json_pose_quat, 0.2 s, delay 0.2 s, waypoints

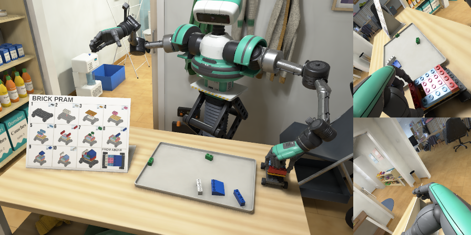R 569 -209 436, 65 68 -34, 71 -70 -3, 96, tips 15 -12 123, 21 106 124, 4 106 125, -13 107 122, -28 104 102. L 379 553 83, -3 0 -100, -48 88 1, 38, tips 14 -11 124, 15 -83 125, 7 -45 62, -11 -43 56, -22 -42 51. Camera 1230 801 732, -65 -58 -48, -67 74 2
{"right": {"position": [0.569, -0.209, 0.436], "rotation": [0.235, -0.759, -0.308, -0.523], "gripper": 0.096, "thumb": [0.015, -0.012, 0.123], "index": [0.021, 0.106, 0.124], "middle": [0.004, 0.106, 0.125], "ring": [-0.013, 0.107, 0.122], "little": [-0.028, 0.104, 0.102]}, "left": {"position": [0.379, 0.553, 0.083], "rotation": [0.013, 0.247, -0.969, -0.002], "gripper": 0.038, "thumb": [0.014, -0.011, 0.124], "index": [0.015, -0.083, 0.125], "middle": [0.007, -0.045, 0.062], "ring": [-0.011, -0.043, 0.056], "little": [-0.022, -0.042, 0.051]}}

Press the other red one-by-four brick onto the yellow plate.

{"right": {"position": [0.568, -0.209, 0.436], "rotation": [0.233, -0.760, -0.307, -0.523]}, "left": {"position": [0.380, 0.553, 0.083], "rotation": [0.009, 0.247, -0.969, -0.001], "gripper": 0.023, "thumb": [0.017, -0.041, 0.118], "index": [0.018, -0.055, 0.120], "middle": [0.007, -0.044, 0.063], "ring": [-0.010, -0.043, 0.056], "little": [-0.021, -0.041, 0.052]}}
